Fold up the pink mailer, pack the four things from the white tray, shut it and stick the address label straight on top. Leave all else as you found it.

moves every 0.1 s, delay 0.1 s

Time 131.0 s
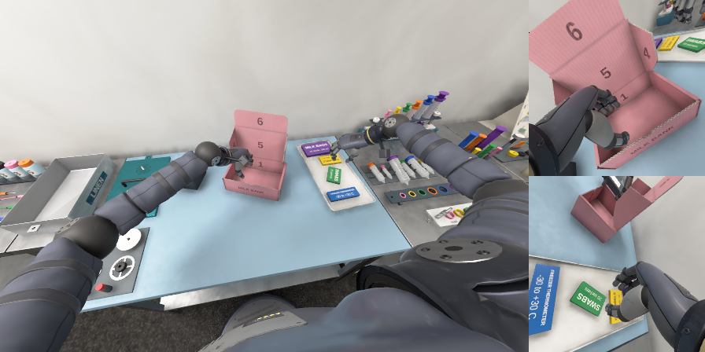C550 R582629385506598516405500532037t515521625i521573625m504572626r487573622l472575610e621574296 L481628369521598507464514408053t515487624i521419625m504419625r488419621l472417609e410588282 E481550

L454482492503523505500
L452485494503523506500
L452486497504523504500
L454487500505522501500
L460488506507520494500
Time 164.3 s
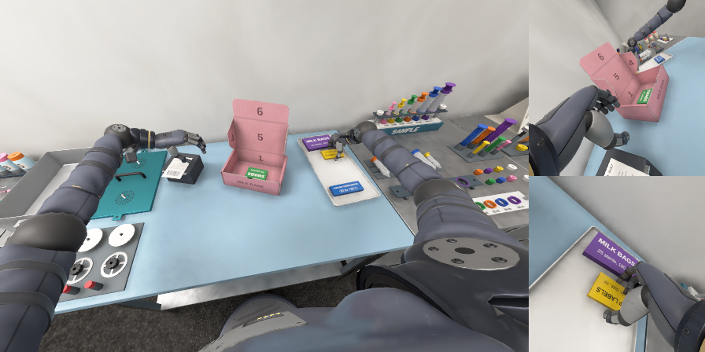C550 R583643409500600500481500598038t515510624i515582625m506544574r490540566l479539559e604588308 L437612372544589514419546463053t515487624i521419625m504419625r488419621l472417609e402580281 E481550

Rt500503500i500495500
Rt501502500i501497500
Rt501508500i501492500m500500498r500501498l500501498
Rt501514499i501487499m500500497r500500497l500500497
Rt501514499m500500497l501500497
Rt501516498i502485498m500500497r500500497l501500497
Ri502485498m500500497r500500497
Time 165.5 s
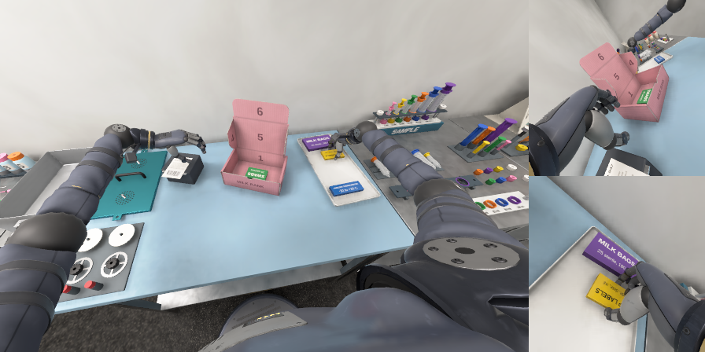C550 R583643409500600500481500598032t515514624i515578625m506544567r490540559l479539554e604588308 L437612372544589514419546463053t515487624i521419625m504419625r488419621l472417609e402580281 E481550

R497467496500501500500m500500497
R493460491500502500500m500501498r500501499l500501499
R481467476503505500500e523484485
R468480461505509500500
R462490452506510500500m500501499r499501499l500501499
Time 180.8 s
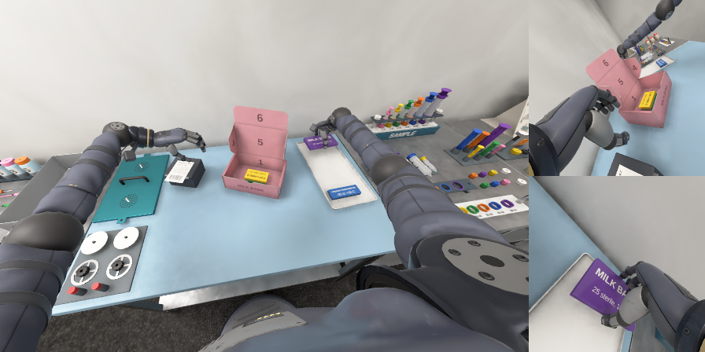C550 R571639428517598505475500597054t515501624i515593626m506545563r490543556l478542551e582584325 L437610372543589514419546463053t515487624i521419625m504419625r488419621l472417609e402580281 E481550

R500491500e497486500 L500491500e502487500
Re498493500 Le501494500
hold
hold
hold
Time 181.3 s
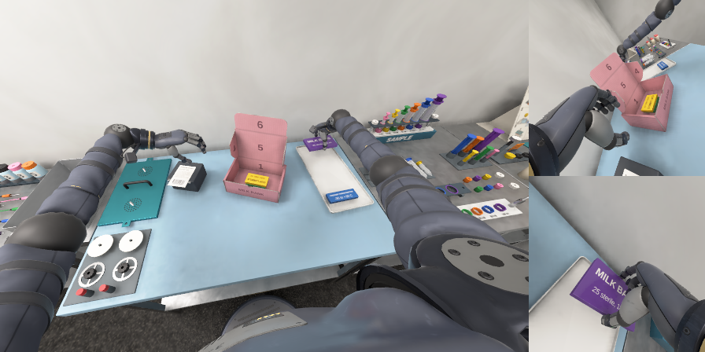C550 R571641428517598504475500597054t515501624i515593626m506545563r490543556l478542551e582584325 L437612372543589514419545463053t515487624i521419625m504419625r488419621l472417609e402580281 E481550

R494497486502502500500
R487495472503505500500
R485496464503506500500
R482495459504507500500
R477494450504509500500
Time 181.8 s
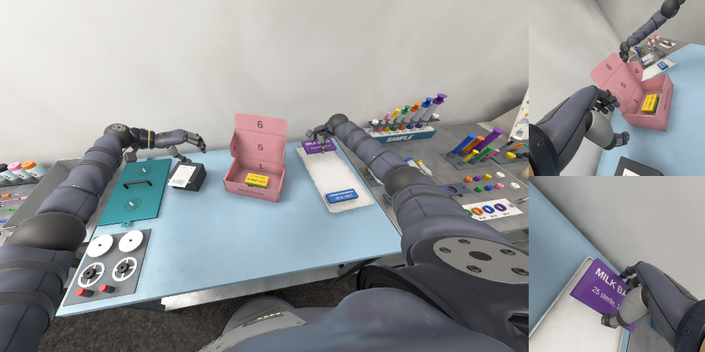C550 R567640419517598507480496598054t515501624i515593626m506545563r490543556l478542551e592588317 L437612372544589514419546463053t515487624i521419625m504419625r488419621l472417609e402580281 E481550

R473493444505510501500
R473493442505511501500
R474494441505511500500 L500500499
R474493442505511500500
R473493443504511500500t499516501i501484501
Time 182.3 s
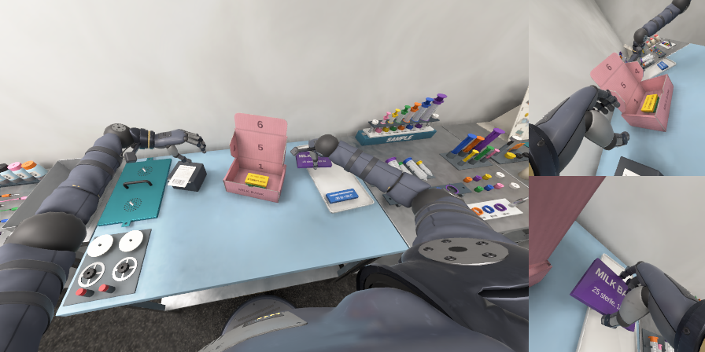C550 R554637390519597514498486599054t515501624i515593626m506545563r490543556l478542551e605593304 L437612372544589514419546463053t515487624i521419625m504419625r488419621l472417609e402580281 E481550

R473494443504510500500
R472494442505510500500
R472494443505511499500
R464495455503510500500e465527504
R452496474500507500500
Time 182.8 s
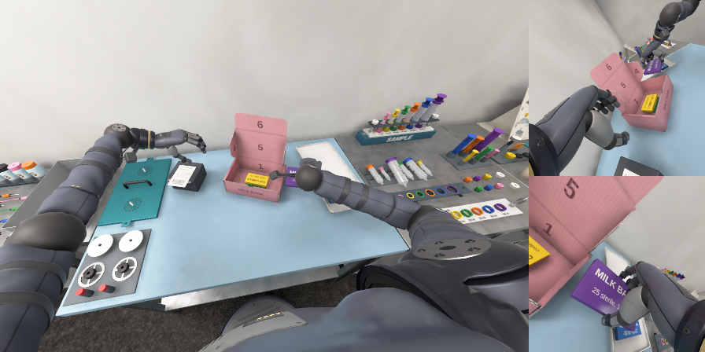C550 R540633360521596520517476596054t514500625i515593626m506545563r490543556l478542551e601603298 L437612372544589514419546463053t515487624i521419625m504419625r488419621l472417609e402580281 E481550

R444498496497504500500
R440500514494502501500t502516500
R441501524493501501500
R444501527494500501500e441497522
R454503528493499502500e452492519
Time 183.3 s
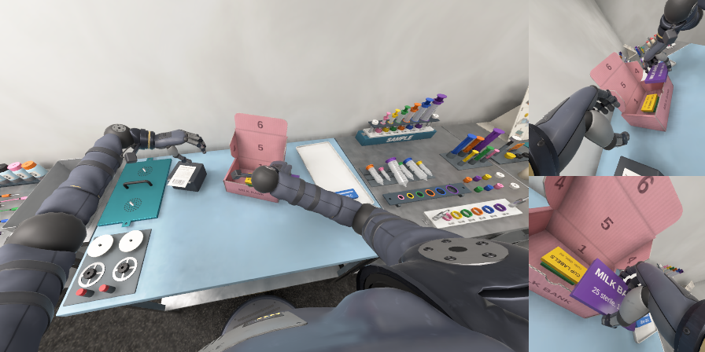C550 R512633358521597513525482595054t515500624i515593626m506545563r490543556l478542551e570613307 L437612371543589514419545463053t515487624i521419625m504419625r488419621l472417609e402580281 E481550

R467504530492499503500e464490515
R477506532492500503500e472488513
R482507534492500503500
R488506525494500502500
R495503512497500502500
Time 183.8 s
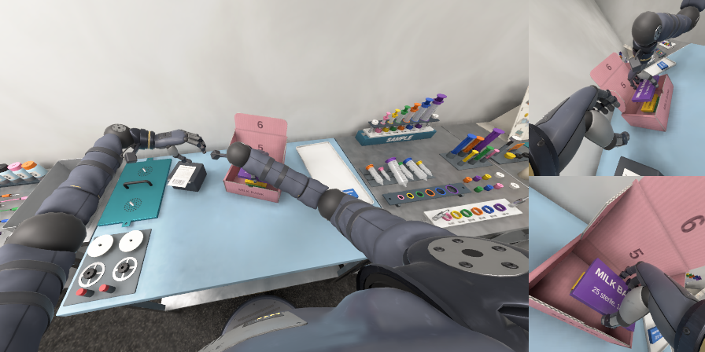C550 R493635374518598498525497597054t515501624i515593626m506545563r490543556l478542551e549607316 L437612372543589514419545463053t515487624i521419625m504419625r488419621l472417609e402580281 E481550

hold
hold
hold
hold
hold
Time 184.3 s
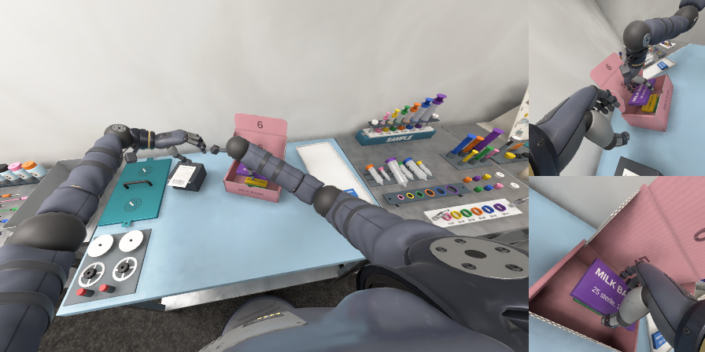C550 R492636377516599496525500597054t515501624i515593626m506545563r490543556l478542551e547606317 L437612372543589514419546463053t515487624i521419625m504419625r488419621l472417609e402580281 E481550

R501500501
hold
hold
hold
R500502500
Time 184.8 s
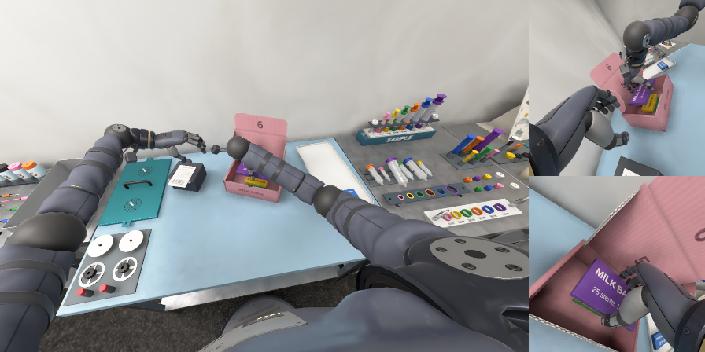C550 R492636378516599496525500597054t515501624i515593626m506545563r490543556l478542551e548606317 L437612372544589514419546463053t515487624i521419625m504419625r488419621l472417609e402580281 E481550

R500512500
R500523501
R501528501
R501526501
R500520501
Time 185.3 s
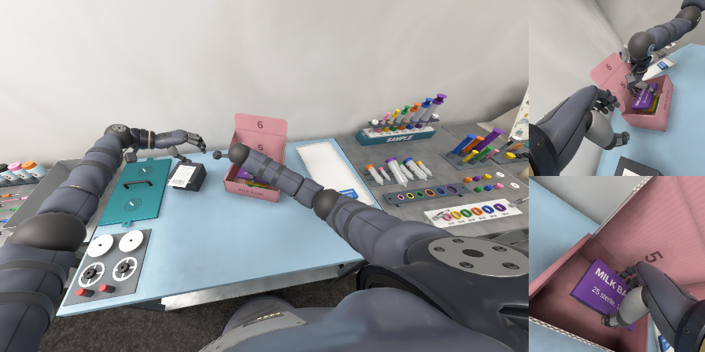C550 R493645378517599495525500597054t515501624i515593626m506545563r490543556l478542551e548608315 L437612372544589514419546463053t515487624i521419625m504419625r488419621l472417609e402580281 E481550

R499513500
hold
R500501500t499516501
hold
hold
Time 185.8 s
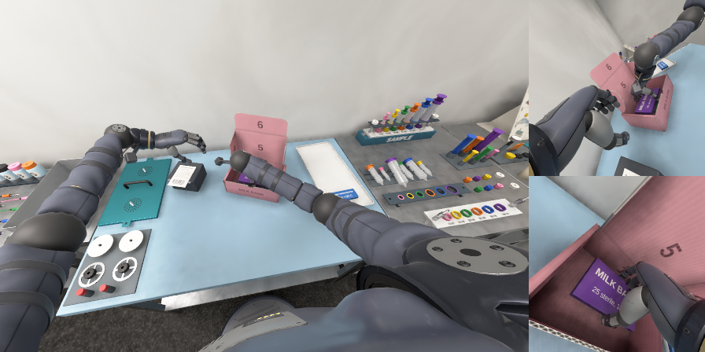C550 R492651378516599496525500597054t515501624i515593626m506545563r490543556l478542551e547610313 L437612372544589514419546463053t515487624i521419625m504419625r488419621l472417609e402580281 E481550

hold
hold
R500499499
Rt501516500
R500499499
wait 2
Rt501512501i501488501
Rt500504500i500496500
Rt500499500i500501500
Rt500498500i500502500
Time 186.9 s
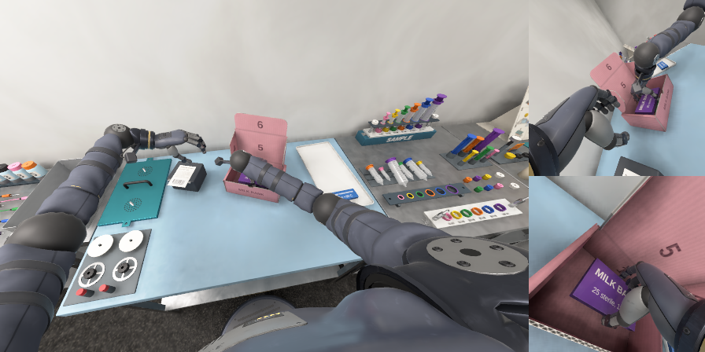C550 R493651378516599496525500597055t514500624i515594625m506545563r490543556l478542551e547610313 L437612372544589514419546463053t515487624i521419625m504419625r488419621l472417609e402580281 E481550

Rt500497500i500503500
Rt500496500i500503500
Rt500494500i500505500m500499505r500498504l500499504
Rm500500506r500499504l500499503
Rt501498500m500500506r500498507l501498506
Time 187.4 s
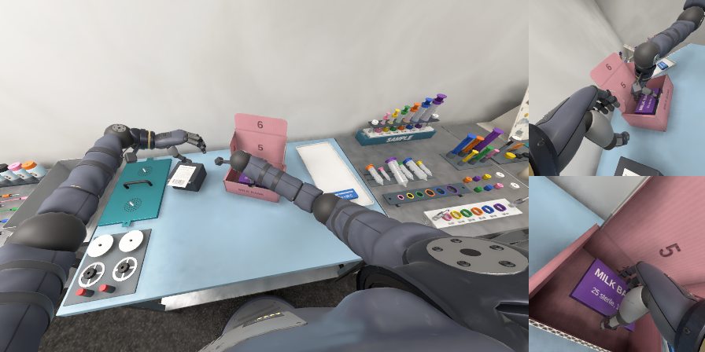C550 R493651378516599496525500597065t514493624i515601625m506545565r490542558l478541552e547610313 L437612372544589514419546463053t515487624i521419625m504419625r488419621l472417609e402580281 E481550

Rm500500506l500500503
Rm500499505r500500504l500500503
Rm500499504r500500502l500500502
R500498500r500500502
R500491499
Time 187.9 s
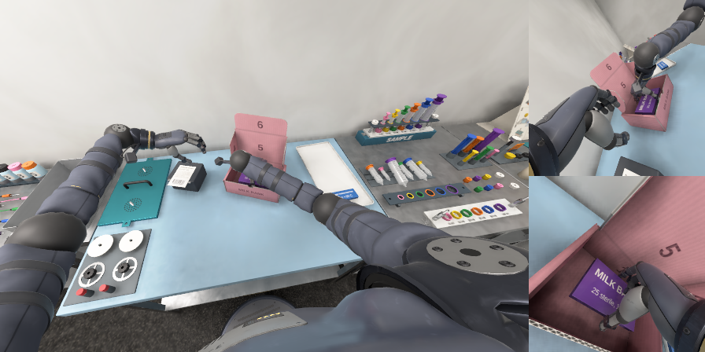C550 R493651378516599496525500597066t515492624i515602625m506544574r490541564l478540558e547610313 L437612372544589514419546463053t515487624i521419625m504419625r488419621l472417609e402580281 E481550

R500482498r500500502l501500501
R501470495
R504463489502500499500e508493507
R514469472507500498500l500499501
R526480457511500497500
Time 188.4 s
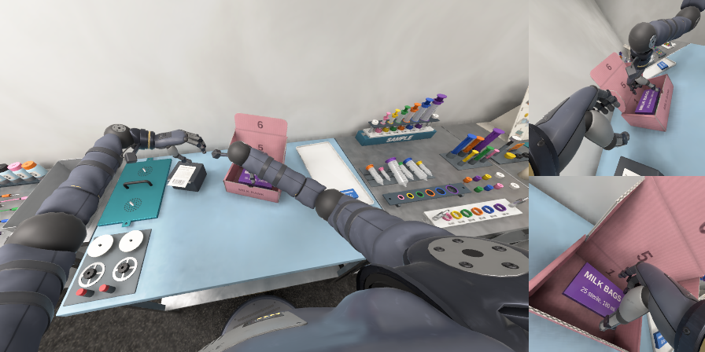C550 R494637374517599499525497597066t515492624i515602625m506544574r490541566l479540559e549608315 L437612372544589514419546463053t515487624i521419625m504419625r488419621l472417609e403580281 E481550

R539489455511500497500
R548494462508500497500
R554498470506500497500e556502481
R557500475505501498500e560495480
R558500476505501498500
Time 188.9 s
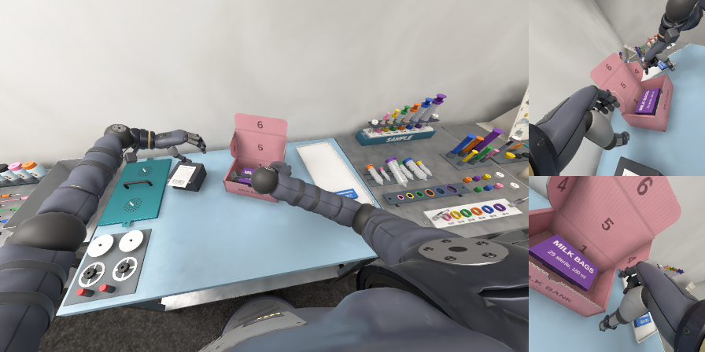C550 R517632355521596515524479595066t515492624i515602625m506544574r490541566l478539560e573613306 L437612372544589514419546463053t515487624i521419625m504419625r488419621l472417609e402580281 E481550

R554500478505500498500
R534500486
R512500495
hold
hold
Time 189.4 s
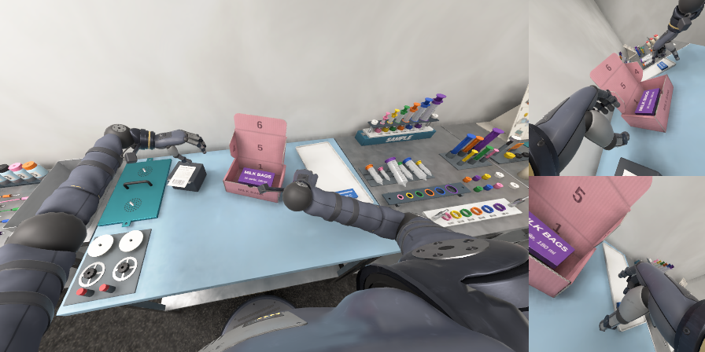C550 R535632348523595521524474594066t515492624i515602625m506544574r490541566l478539560e595608297 L437612372543589514419545463053t515487624i521419625m504419625r488419621l472417609e402580282 E481550

hold
hold
R501500499
hold
R500501500
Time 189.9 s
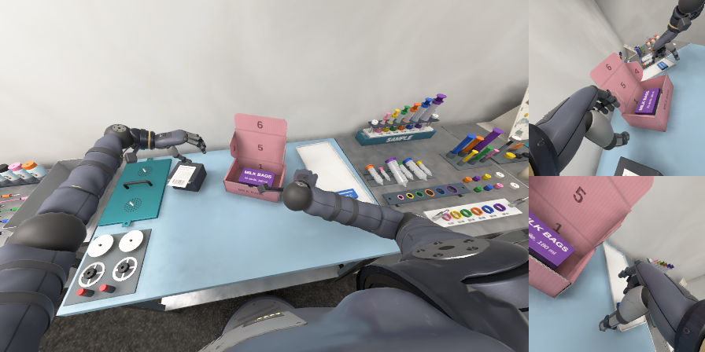C550 R535632348523595520524474594066t515492624i515602625m506544574r490541566l478539560e595608297 L437612372543589514419545463053t515487624i521419625m504419625r488419621l472417609e402580281 E481550

hold
hold
R524502505497494500500t500505500i500496500
R547505510493488500500t500513500i500488500e559454484
R557506511492485501500i500488500e567434481
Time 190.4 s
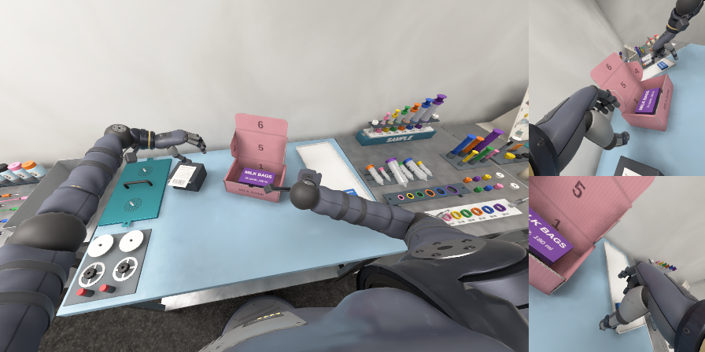C550 R542633349522596519518477596061t515495624i515598625m506544574r490541566l478539560e601606295 L437613372544589514419546463053t515487624i521419625m504419625r488419621l472417609e403580281 E481550

R557505511492485501500t500511500i500489500e558423481
R555505511492485501500t500503500i500496500
R553504511492484500500t500509500i500491500m500500498r500500498l500501498
R552504511491484500500t500502500i500499500m500500501r500499500l501500500
R551506511492486501500t500507500i500494500m500500499r500500499l501500499
